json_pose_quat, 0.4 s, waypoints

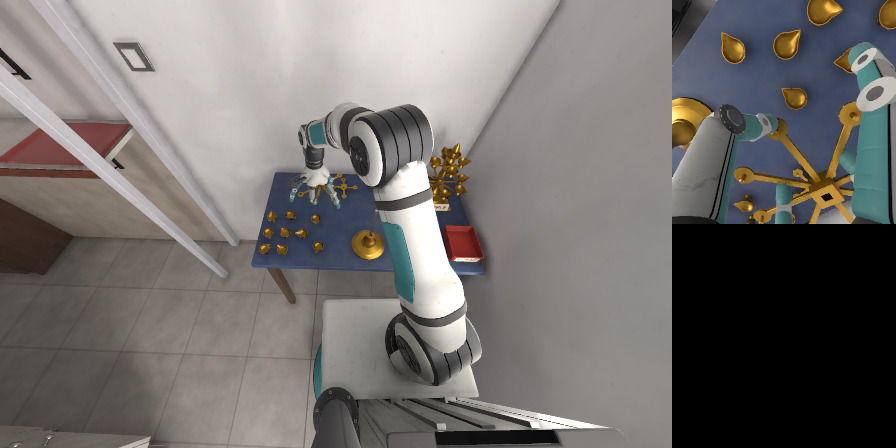R 579 256 175, -13 2 -99, 97 -18 -13, 90, tips 0 -23 146, 90 -29 144, 40 54 147, -40 55 147, -90 -29 145. Base. Camera 14 188 845, 55 -1 -84, -1 -100 0
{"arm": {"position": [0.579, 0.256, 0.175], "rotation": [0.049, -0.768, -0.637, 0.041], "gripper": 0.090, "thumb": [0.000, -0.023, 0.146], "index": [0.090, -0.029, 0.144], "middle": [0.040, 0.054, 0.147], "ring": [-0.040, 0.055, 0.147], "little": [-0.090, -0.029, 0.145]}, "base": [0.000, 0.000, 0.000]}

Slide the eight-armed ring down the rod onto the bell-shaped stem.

{"arm": {"position": [0.494, 0.174, 0.260], "rotation": [0.047, -0.779, -0.624, 0.039], "gripper": 0.075, "thumb": [0.000, -0.001, 0.133], "index": [0.090, -0.029, 0.145], "middle": [0.025, 0.035, 0.145], "ring": [-0.024, 0.034, 0.145], "little": [-0.089, -0.029, 0.145]}}
